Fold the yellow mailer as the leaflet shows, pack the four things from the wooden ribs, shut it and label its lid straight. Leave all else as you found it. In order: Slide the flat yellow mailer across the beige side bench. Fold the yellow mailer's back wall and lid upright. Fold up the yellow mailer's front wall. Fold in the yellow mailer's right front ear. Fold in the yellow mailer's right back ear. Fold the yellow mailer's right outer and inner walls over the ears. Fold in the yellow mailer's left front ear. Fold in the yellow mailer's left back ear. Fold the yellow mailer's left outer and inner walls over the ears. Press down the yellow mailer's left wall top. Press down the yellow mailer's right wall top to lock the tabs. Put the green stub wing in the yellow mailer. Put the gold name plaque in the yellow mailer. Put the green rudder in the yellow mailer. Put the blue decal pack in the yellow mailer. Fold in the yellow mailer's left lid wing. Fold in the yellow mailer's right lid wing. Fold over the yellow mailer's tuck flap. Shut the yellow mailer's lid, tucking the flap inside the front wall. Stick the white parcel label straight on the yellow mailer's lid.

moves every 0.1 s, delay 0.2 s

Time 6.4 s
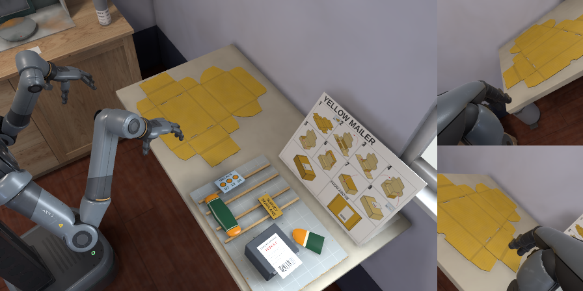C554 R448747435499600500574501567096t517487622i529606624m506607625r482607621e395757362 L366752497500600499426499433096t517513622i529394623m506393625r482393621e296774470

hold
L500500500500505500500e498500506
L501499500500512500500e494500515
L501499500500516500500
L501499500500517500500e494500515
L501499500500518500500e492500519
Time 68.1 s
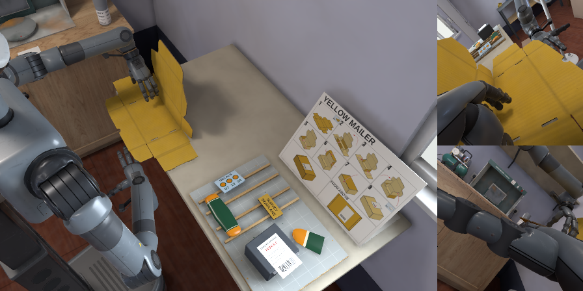C554 R409816447477583551467444576096t623500531i533643596m506653601r478644597e444742331 L417778526499600500438499579096t517512622i529394623m506393624r482393621e338717493

L500517500
L499516500501500502500m500501502
hold
L499514500
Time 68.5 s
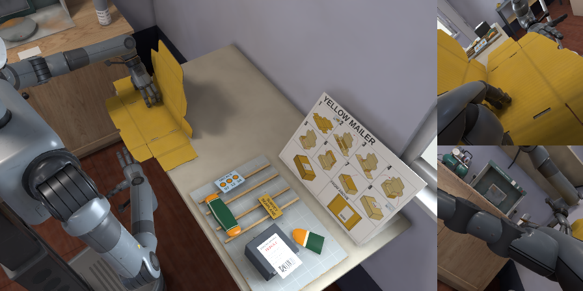C554 R409815446478583551466444576096t623500531i533643596m506653601r478644597e444742331 L418787526502600500439501579096t517513622i529394623m506392623r482393621e341720492

Lm500502503
hold
Lm500502504
R503501503
hold
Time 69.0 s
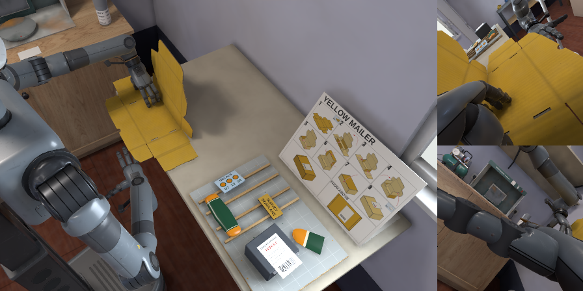C554 R409815446478583551466444576096t623500531i533643596m506653601r478644597e444742331 L418787526503600500439502579096t517513622i529394623m506392623r482393621e341720492

Lm500502503
hold
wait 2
Re491503497
Re485505495 Lm500503502
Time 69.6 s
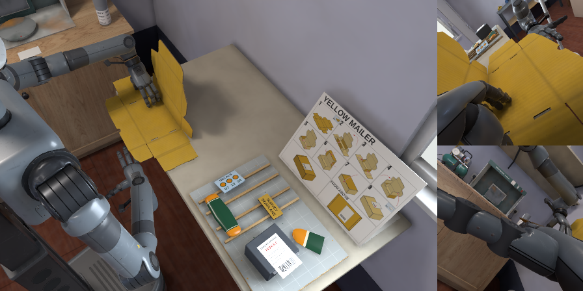C554 R409815446478583551467444576096t623500531i533643596m506653601r478644597e444742331 L418787526504600499439503579096t517513622i529394623m506392625r482393621e341720492

R499494501e497499494
R498479499e506494489
R499468499498499499500e488497481 L500516500
R502466501495500498500
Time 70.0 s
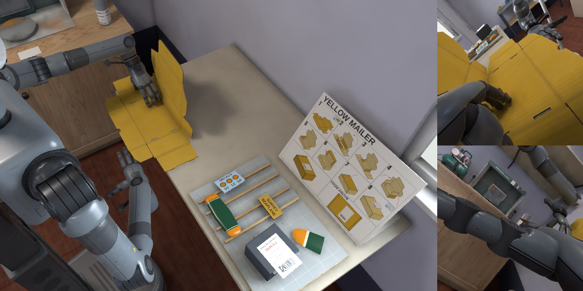C554 R409814446478583551467444576096t623500531i533643596m506653601r478644597e441743329 L418787526504600499439503579096t517513622i529394623m506393625r482393621e341720492

R507466503492501496500r500502498 Lm500503502
R513468504489501494500r500503496 L499516500t499498500
R518469505486501493500r500504495
R521471506484501492500r499505494
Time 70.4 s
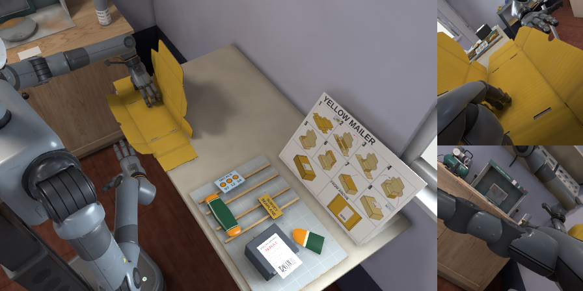C554 R409801445479587545465451580096t623500531i533643596m506653601r478642599e430743322 L418787526504600499439503580096t517513622i529394623m506393625r482393621e342719492

R520472507484501492500r500504496
R519475508484501493500 Lm500504502
R519477509483501493500 Lt499498501
R519480510483500493500 Lt499497501m500505502
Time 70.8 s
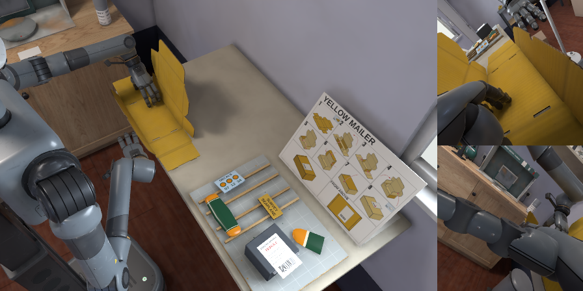C554 R416789445490597524461474588096t623500531i533643596m506653601r478645596e425746326 L418787526504600499439503579096t517513621i529394623m506392624r482393621e341719492

R518482510484500492500r500501498
R517484511484501492500r500502497
R516486512483501493500r500502496 Lt499496501m500506503
R514488513483501493500r500502497
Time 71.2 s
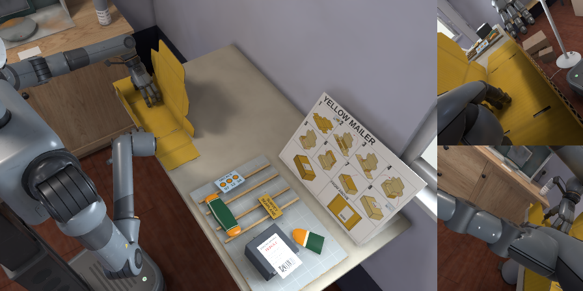C554 R423781446499600502459498591096t623500531i533643596m506653601r478644597e432748340 L418787526503600499439503579096t517512622i529394623m506391624r482393621e341720492

R512490513483501493500r500501498
R511492513484501493500r500501500 Lm500507503
R510495512485501494500r500497504e519487537
R508501511487501495500r500496506e520486529 Lt499496500m500508503
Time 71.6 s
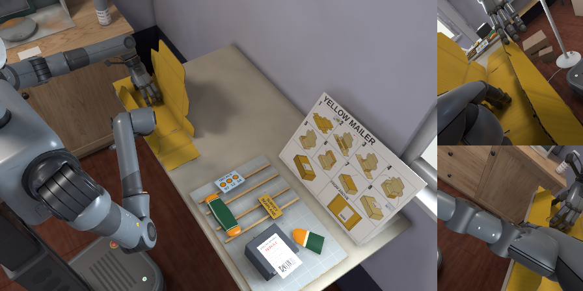C554 R429774450512596475461528588096t623500531i533643596m506653601r478645595e439746358 L418787526503600500439502579096t517512622i529394623m506391624r482393621e341719492

R507508509490501496500e514489522
R505513507491500497500r501496505e510491516
R505516506491500498500r500497503e508492514 Lt499496501m500509503
R506516504492501498500r500502497e505494510
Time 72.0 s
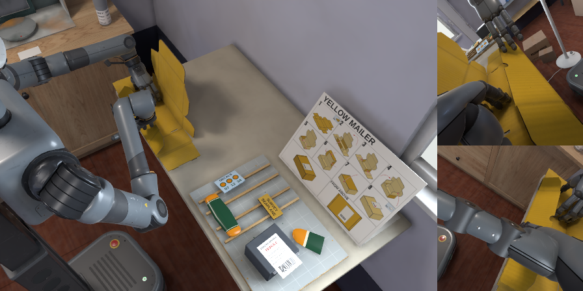C554 R432773453519589459465546582096t623500531i533643596m506653601r478644598e447741370 L418787526503600500439502579096t517511622i529394623m506391624r482393621e341720492

R505515503r500504494
Rr500504494
Rr500502496
Rr500500499 L497516502t501498500
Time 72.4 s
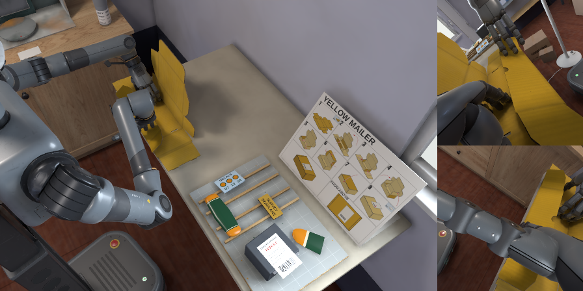C554 R433774453522588458465548581096t623500531i533643596m506653601r478646595e449739372 L418787525504600500438502579096t516509622i529394623m506394625r482393621e342720492

R504510505r500497504
Rr500496506 Lm500506502
hold
Rr500496506 Lt502499501
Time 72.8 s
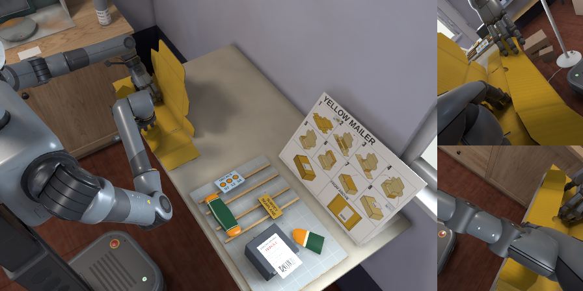C554 R433775453522588458465547581096t623500531i533643596m506653601r478646593e449739371 L418787525504600500438502579096t516509622i529394623m506393625r482393621e341720492

R505511503r501496506 L498516501
Rr501495506
Rr500497503
Rr500501499
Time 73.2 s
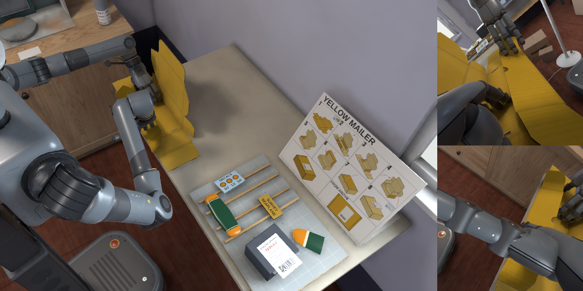C554 R433775454522588459465547581096t623500531i533643596m506653601r478645597e449739372 L418787525503600500439502579096t517509622i529394623m506393624r482393621e341720492

Rr500503495 Lt502499500m500505503
Rr500504494
Rr500504494
hold
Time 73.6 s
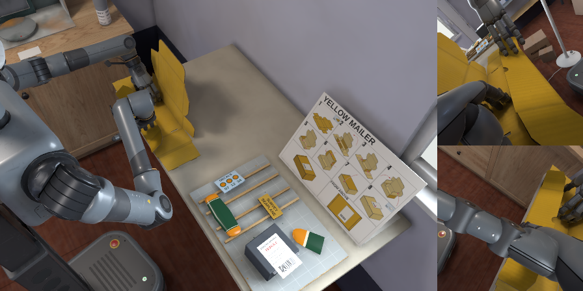C554 R433775453522588458465547581096t623500531i533643596m506653601r478646596e449739371 L418787525503600500439502579096t517509623i529394623m506394624r482393621e342720492

Lm500505502
Rr500504494
R503509504
R499501500495502502500
R492492495499502503500r500504494 Lm500504502
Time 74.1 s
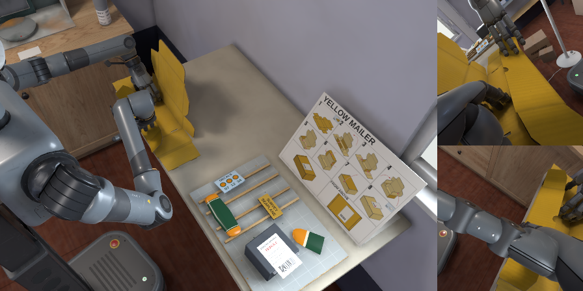C554 R433775453522588458465548580096t623500531i533643596m506653601r478647594e449739372 L418787525504600500439502579096t518508622i529394623m506393625r482393621e342720492

R484490489502501504500
R478494485504500504500r500504494 Lt500499500
R475503483505501504500r500504494
R474510482505501504500 Lt499500500
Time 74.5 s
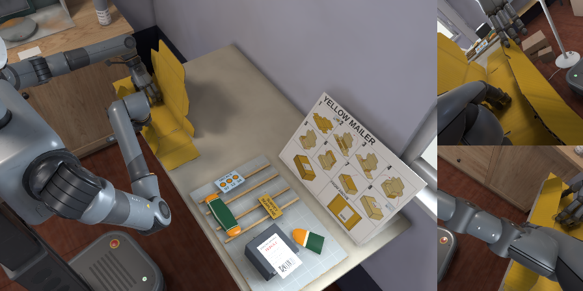C554 R427771449518591462464542583096t623500531i533643596m506653601r478649591e448741367 L418787525503600500439502579096t519508622i529394623m506393625r482393621e341720492

R479512479504505503500r500498502
R486510475503510502500r501495507 Lt499499500
R493507473503514501500r501494509
R497505473502516501500r501495507e480505461
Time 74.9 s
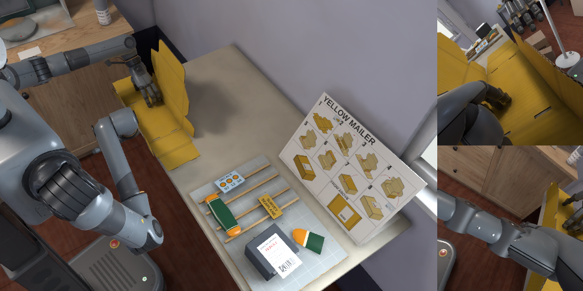C554 R417774440512594469467534588096t623500531i533643596m506653601r477650589e444745355 L418787525503600500439502579096t519508622i529394623m506393625r482393621e341719492

R499503482501511501500e481504473 Lt498499500m500505502
R500502495
hold
R501502503499500500500
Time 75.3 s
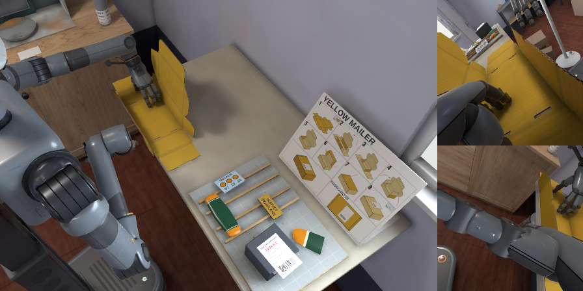C554 R414776430505595471484530594096t623500531i533643596m506653601r478644597e436747339 L418787525503600500439502579096t518508622i529394623m506393624r482393621e341720492

R501501503
hold
R502501503
hold
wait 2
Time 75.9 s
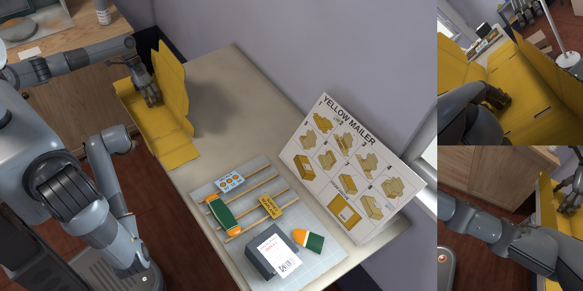C554 R414776430506595470484530594096t623500531i533643596m506653601r478644597e436747339 L418787525503600500439502579096t518508622i529394623m506393624r482393621e341720492

Lt498499500
hold
hold
Lt497499501
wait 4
Lm500505503
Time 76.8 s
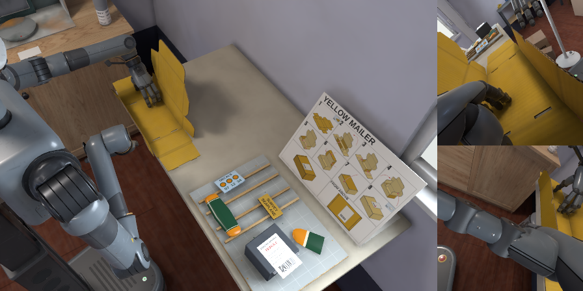C554 R414776430506595470484530594096t623500531i533643596m506653601r478644597e436747339 L418787525503600500439502579096t517508623i529394623m506393624r482393621e341720492

Lt498500499
hold
hold
Lt498499500
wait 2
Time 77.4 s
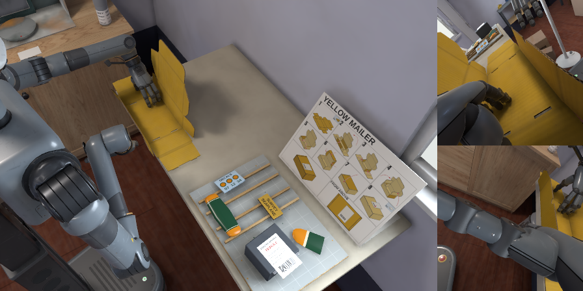C554 R414776430506595470484530594096t623500531i533643596m506653601r478644597e436747339 L418787525503600500439502579096t517508622i529394623m506392625r482393621e341720492

Lt499499500
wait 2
Ri499492509m500490510r501492508 Lm500506502
Ri499494506m500488511r501489511
Ri499495505m500488511r501488511 Lt499499501
Ri499492508m500487510r501488510
Ri499490508m500486509r501487509
Ri499491507m500486508r501487508
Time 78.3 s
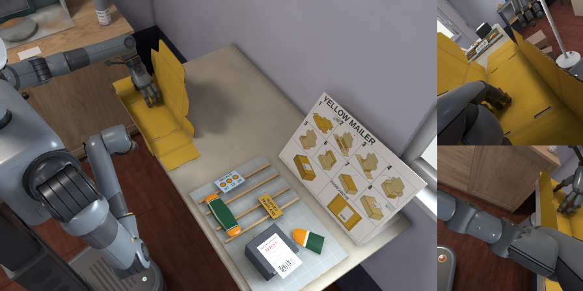C554 R414776430506595470484530594096t623500531i532635606m506640613r479633608e436747339 L418787525503600500439502579096t517509622i529394623m506393624r482393621e341720492

Ri499493505m500487506r501486507
Ri499495504m500489504r501489505 Lt499499500
Ri499494504m500491503r501491503
Ri499494503m500493501r501493502 Lt499500499
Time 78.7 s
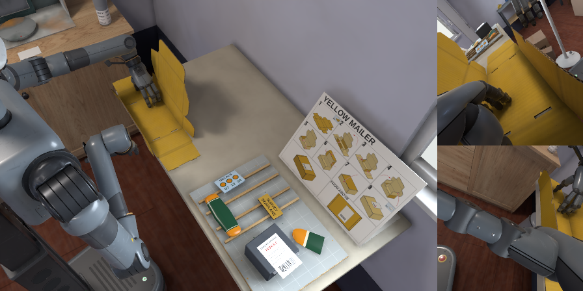C554 R414776430506595470484530594096t623500531i531624614m506623623r481616618e436747339 L418787525503600500439502579096t517508623i529394623m506393624r482393621e341720492

Ri499493504m500494501
Ri499494503m500495500 Lt499499500
Ri499494503m500495500r500499500 Lt499499500
Ri499494503m500495500
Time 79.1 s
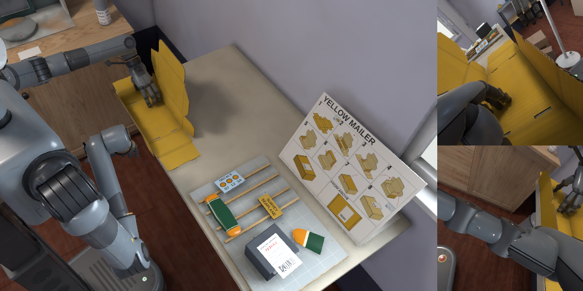C554 R414776430506595470484530594096t623500531i530617618m506614625r482608621e436747339 L418787525503600500439502579096t517509622i529394623m506393624r482393621e341720492

Ri499494503m500496500 Lm500505503
R501502503i499494503
hold
Lt500499500
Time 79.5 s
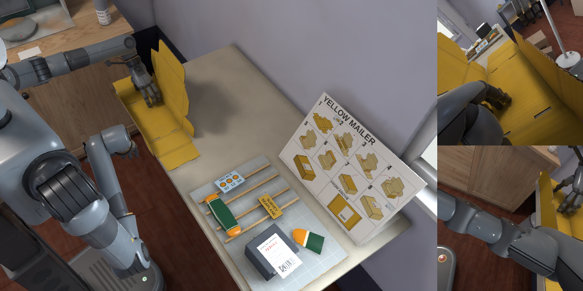C554 R414776430506595470484530594092t623500531i529610622m506608625r482607621e436747339 L418787525503600500439502579096t517509622i529394623m506393624r482393621e341720492

hold
hold
R506502505499508501500
R510502507498516501500
R511503508497519501500
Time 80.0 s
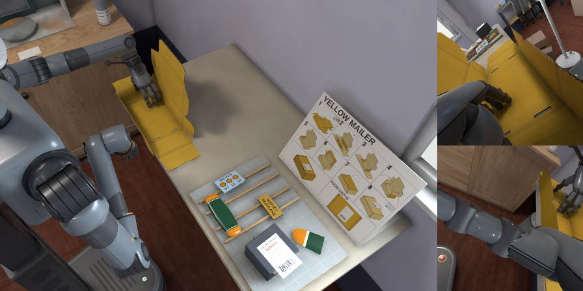C554 R414776430505595470485530594090t623500531i529606623m506607625r482607621e436747339 L418787526503600500439502579096t517508622i529394623m506392625r482393621e341720492

R511503509498520500500 Lm500506502
R512503509498520500500
R511502509498519500500
R511503510498519501500
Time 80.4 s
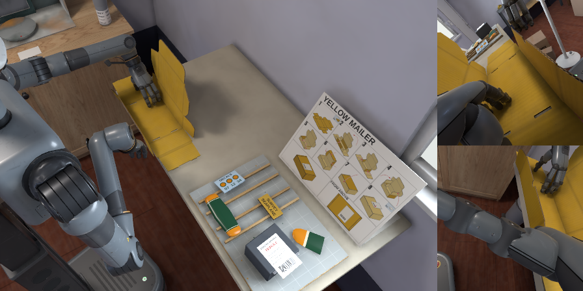C554 R418777433495594467513533593090t623500531i529606623m506607625r482607621e431748342 L418787526503600500439502579096t517508622i529394623m506393625r482393621e341720492

R511503511498519501500
R513503513498518500500 Lm500506503
R515503515499517500500e503500514
R520501520500512499500m500500499e516497515
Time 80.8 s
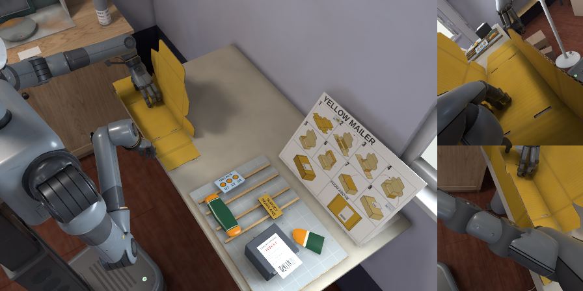C554 R422777436485593467536536586090t623500531i529606623m506607625r482607621e426750346 L418787525503600500439502579096t517509622i529394623m506393624r482393621e341720492

R525501524501506499500e519496519
R524501530501503500500e524494524
R518501534m500502499e525492529
R508501537499500501500m500503499e524489533
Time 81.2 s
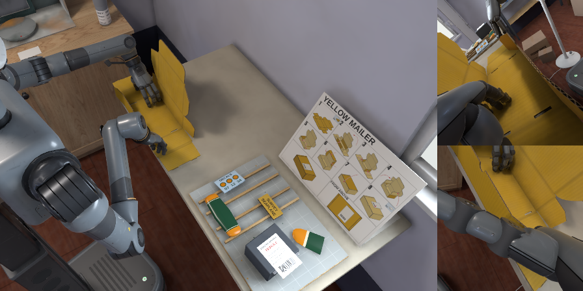C554 R431778444480593470552536578089t623500531i529606623m506606624r482607621e431749353 L418787525503600500439502579096t517509622i529394623m506393625r482393621e341720492

R498502538498499502500m500504500e523486536
R489504536498499502500i500501500m500501501e520484535 Lm500507502
R482505531498500502500i500502499m500499501e515484532
R474506522498500502500e511486526
